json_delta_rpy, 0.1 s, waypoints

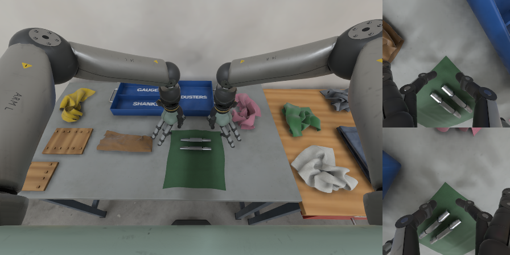R 557 -122 47, -1 -1 -100, -71 -70 1, 37, tips 0 -28 145, 23 103 129, 0 27 147, -23 102 129. L 566 77 43, -1 0 -100, 69 -73 -1, 37, tips 0 28 145, 23 -102 129, 0 -27 147, -23 -103 129. Base. Head 0 54. Camera 129 0 669, 58 0 -82, 0 -100 0

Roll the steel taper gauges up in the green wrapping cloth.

{"right": {"position": {"x": 2.8, "y": 1.6, "z": -0.9}, "rotation": {"roll": 0.5, "pitch": -0.2, "yaw": 8.0}, "grip": 0.29, "thumb": {"thumb_x": 0.0, "thumb_y": 0.3, "thumb_z": 0.1}, "index": {"index_x": 0.0, "index_y": -0.3, "index_z": 0.2}, "middle": {"middle_x": 0.0, "middle_y": -0.4, "middle_z": 0.1}, "ring": {"ring_x": 0.0, "ring_y": 0.5, "ring_z": 0.2}}, "left": {"position": {"x": 2.7, "y": -2.4, "z": -0.9}, "rotation": {"roll": -0.2, "pitch": -0.5, "yaw": -7.8}, "thumb": {"thumb_x": 0.0, "thumb_y": -0.6, "thumb_z": -0.3}, "index": {"index_x": 0.0, "index_y": -0.1, "index_z": -0.1}, "middle": {"middle_x": 0.0, "middle_y": 0.5, "middle_z": 0.2}, "ring": {"ring_x": 0.0, "ring_y": -0.4, "ring_z": 0.3}}, "base": {"forward": 0.2, "left": -0.4, "turn_left": 0.0}, "head": {"pan": -0.1, "tilt": 0.0}}
